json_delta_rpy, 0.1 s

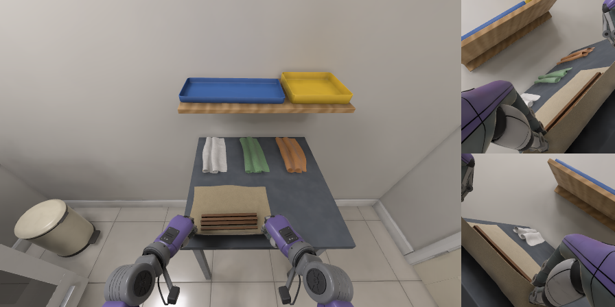R 355 -111 65, 37 15 -92, 85 35 40, 0, tips 14 42 125, 21 52 126, 4 51 125, -12 47 121. L 355 118 65, 37 -15 -92, -85 34 -40, 0, tips 14 -41 126, 20 -52 126, 4 -49 127, -13 -47 122. Base. Head 0 45. Camera 131 0 632, 71 0 -70, 0 -100 0

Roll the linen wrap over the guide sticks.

{"right": {"position": {"x": 4.3, "y": 0.2, "z": 2.1}, "rotation": {"roll": -1.2, "pitch": 2.9, "yaw": 0.1}}, "left": {"position": {"x": 4.6, "y": 0.0, "z": 1.3}, "rotation": {"roll": 1.3, "pitch": 3.3, "yaw": 0.0}}}
